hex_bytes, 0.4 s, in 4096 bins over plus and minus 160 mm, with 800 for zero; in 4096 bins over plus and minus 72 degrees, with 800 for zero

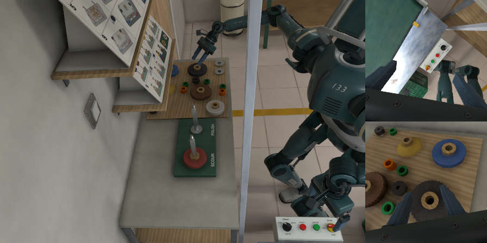R -42 1021 1380, -63 71 -32, -44 1 90, 54. L 320 894 413, 0 100 0, -31 0 95, 110. Base. Camera 1906, -9 74 67, 99 12 0

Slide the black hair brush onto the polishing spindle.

7A380F86B80080080081B800800800800800800000800800800
